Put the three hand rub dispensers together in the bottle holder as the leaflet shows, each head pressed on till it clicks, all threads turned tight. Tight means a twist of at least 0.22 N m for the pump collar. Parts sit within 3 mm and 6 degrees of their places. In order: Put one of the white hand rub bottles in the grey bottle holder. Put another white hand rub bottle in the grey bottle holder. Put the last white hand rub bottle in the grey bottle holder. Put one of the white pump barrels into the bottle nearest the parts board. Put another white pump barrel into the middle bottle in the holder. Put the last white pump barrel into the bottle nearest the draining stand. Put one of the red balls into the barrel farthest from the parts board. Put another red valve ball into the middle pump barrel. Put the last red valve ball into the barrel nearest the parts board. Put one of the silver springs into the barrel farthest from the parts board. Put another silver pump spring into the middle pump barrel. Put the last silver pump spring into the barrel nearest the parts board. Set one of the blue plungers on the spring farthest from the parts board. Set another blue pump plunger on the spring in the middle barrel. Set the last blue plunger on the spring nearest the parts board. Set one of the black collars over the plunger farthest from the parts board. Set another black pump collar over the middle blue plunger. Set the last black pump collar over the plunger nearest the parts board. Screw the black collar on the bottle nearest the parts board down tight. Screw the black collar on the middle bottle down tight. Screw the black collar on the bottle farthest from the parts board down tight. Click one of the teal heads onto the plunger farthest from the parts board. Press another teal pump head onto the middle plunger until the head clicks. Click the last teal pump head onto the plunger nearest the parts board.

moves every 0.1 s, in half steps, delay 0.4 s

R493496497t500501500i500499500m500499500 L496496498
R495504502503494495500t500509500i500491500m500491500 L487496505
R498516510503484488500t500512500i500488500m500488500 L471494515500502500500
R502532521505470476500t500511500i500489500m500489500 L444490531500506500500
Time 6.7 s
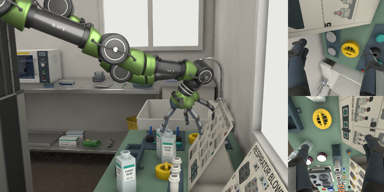C512 R529595538500600500598500483126t500425646i512574647m488574647e466514511 L563606624547588508413545519126t500575645i512426647m488426647e466544604

R504544530505454465500t500510499i500490499m500490499 L416486549501510498500
R502550529503436455500t500511500i500489500m500489500 L390486566503514497500
R495548524498422451500t500511500i500489500m500489500 L373486576508520497500
R487538509489416451500t500505500i500497500m500497500 L364488581511522501500
R474524495480412453500t500519499i500486500m500486500 L361490583512524508500
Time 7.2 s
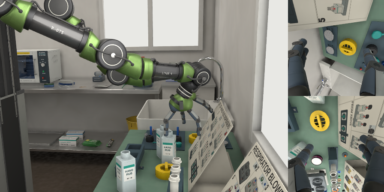C512 R530598541508600502599492494107t500437646i512561647m488561647e463518512 L558605627547588507413545521126t500575645i512426647m488426647e462547605

R457508478473412459500t500501500i500499500m500499500 L361490583511524514500
R442494463463410465500t500518499i500485500m500485500 L362492584513524519500
R422480449456410476500t500495500i500502500m500502500 L362494584512522526500
R405470439452412485500 L362496584512522527500
R386468432450414499500 L362498584510520531500
